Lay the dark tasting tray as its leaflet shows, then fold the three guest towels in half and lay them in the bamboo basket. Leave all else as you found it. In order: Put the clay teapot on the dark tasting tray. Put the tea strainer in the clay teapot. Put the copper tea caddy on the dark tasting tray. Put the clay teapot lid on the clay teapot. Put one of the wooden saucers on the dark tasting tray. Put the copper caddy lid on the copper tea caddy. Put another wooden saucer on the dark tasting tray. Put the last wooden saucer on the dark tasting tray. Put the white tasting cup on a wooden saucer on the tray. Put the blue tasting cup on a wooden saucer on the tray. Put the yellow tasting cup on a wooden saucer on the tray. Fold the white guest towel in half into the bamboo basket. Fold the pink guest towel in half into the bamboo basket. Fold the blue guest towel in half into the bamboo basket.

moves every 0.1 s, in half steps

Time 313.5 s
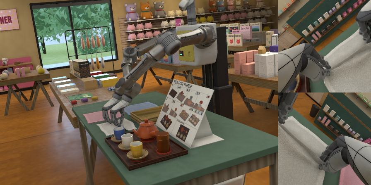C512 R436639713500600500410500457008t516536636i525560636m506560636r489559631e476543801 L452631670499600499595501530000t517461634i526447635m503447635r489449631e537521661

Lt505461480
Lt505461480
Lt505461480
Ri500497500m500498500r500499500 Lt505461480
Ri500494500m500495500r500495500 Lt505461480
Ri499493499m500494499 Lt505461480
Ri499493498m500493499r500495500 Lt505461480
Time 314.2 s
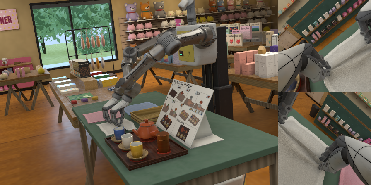C512 R436639713500600500410500457006t516535636i526557636m507558637r489556632e476543800 L452631670499600499595501530000t517461634i526447635m503447635r489449631e537521661

Rt502512497m500497498r500496500 Lt505461480
Rt504528491i497487495m499493496 Lt505461480
Rt506542481i494480490m499489493 Lt505461480
Rt507547476i493476488m499486492 Lt505461480
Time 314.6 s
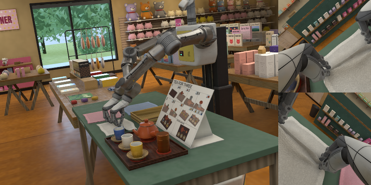C512 R436639713500600500410500457002t516537636i526554636m506557636r489552632e476543801 L452631670499600499595501530000t517461634i526447635m503447635r489449631e537521661

Rt507546476 Lt505461480
Rt506545477 Lt505461480
Rt506545476 Lt505461480
Rt506546476 Lt505461480
Rt506546476m497486493 Lt505461480
Rt506546476 Lt505461480
Rt506546476 Lt505461480
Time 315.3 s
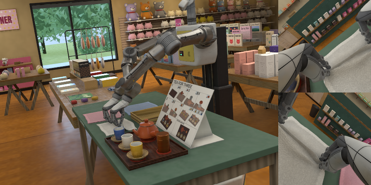C512 R436639713500600500410500457001t516538635i526554636m510556636r489552632e476543801 L452631670499600499595501530000t517461634i526447635m503447635r489449631e537521661

Rt507546476 Lt505461480
Rt507546476 Lt505461480
R499502503t507546476i493476488 Lt505461480
R499498503t507546476 Lt505461480
R499494503t507546476 Lt505461480
R500488504t507546476 Lt505461480
R500484504t507546476 Lt505461480
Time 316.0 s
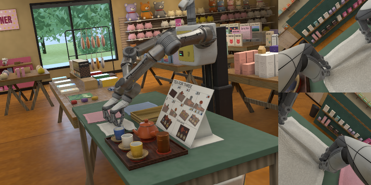C512 R436638713500600500410500457001t516538636i525554636m509556636r489552632e476543801 L452631670499600500595501530000t517461634i526447635m503447635r489449631e537521661

R502480504t507546476 Lt505461480
R502480504500502500500t507546476 Lt505461480
R501480502t507546476 Lt505461480
R501480502t507546476 Lt505461480
